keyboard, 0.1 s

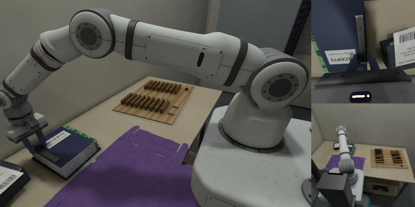R -460 447 453, -1 100 0, -47 0 -88, 33. Base. Camera 535, -1 51 86, 100 3 0

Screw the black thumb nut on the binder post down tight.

> a1 x12
